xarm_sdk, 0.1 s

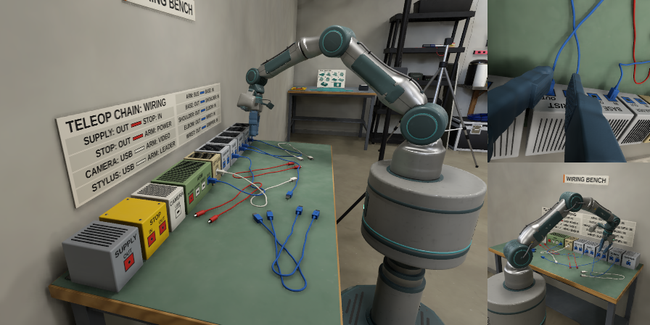R 680 -29 924, -6 26 -96, -23 93 27, 22. Base. Camera 93 1097 1239, 46 -82 -34, -87 -49 0
arm.set_servo_cartesian([680.2, -29.2, 924.1, 164.4, 0.1, -165.9])
arm.set_gripper_position(210)
base.move(0.0, 0.0, 0.0)

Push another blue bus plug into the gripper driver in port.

arm.set_servo_cartesian([680.2, -27.6, 924.1, 164.4, 0.0, -165.9])
base.move(0.0, -4.2, 0.0)
